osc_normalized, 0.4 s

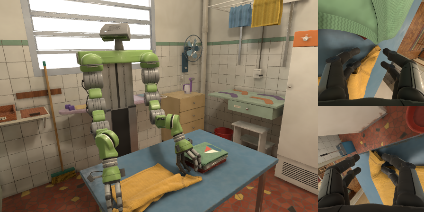R 724 -289 42, 54 -10 -84, -80 24 -54, 51, tips 18 -34 147, 18 33 147, -18 34 147, -18 -35 146. L 670 114 41, 54 9 -84, 78 33 53, 52, tips 19 35 146, 18 -33 146, -18 -34 146, -18 34 146. Base. Camera 1343 -435 599, -84 47 -26, 49 87 -2

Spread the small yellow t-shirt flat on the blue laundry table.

[-0.009, 0.001, 0.021, 0.017, 0.113, -0.014, 0.16, 0.001, 0.006, 0.002, 0.000, -0.013, 0.002, 0.000, -0.015, 0.002, 0.000, 0.026, 0.002, -0.008, -0.003, 0.025, -0.023, 0.105, 0.010, 0.17, 0.000, -0.012, 0.003, 0.000, 0.013, 0.003, 0.000, 0.015, 0.005, 0.000, -0.017, 0.006, 0.000, 0.000, 0.000]
